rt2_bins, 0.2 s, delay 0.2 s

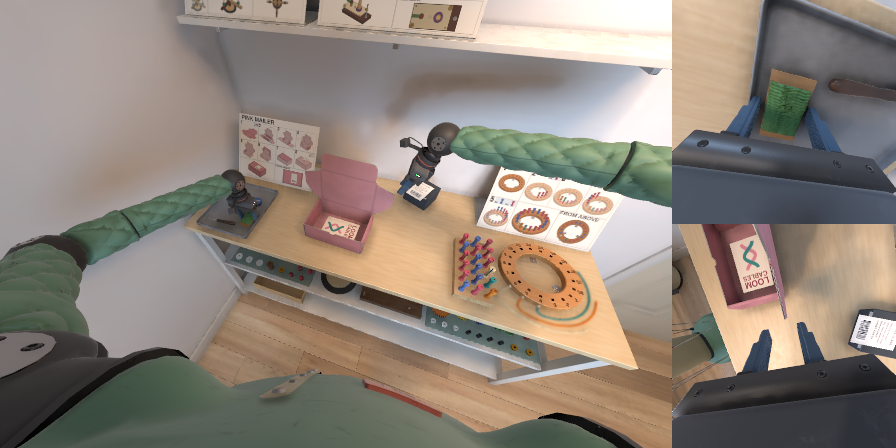R 780 -134 253, 7 33 -94, 97 -25 -2, 37. L 758 489 16, 0 0 -100, 15 99 0, 63. Head 8 50. Camera 141 13 800, 63 9 -78, 14 -99 0

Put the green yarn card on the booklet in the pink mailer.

0 128 128 128 128 128 128 170 128 127 129 128 128 128 167 128 128
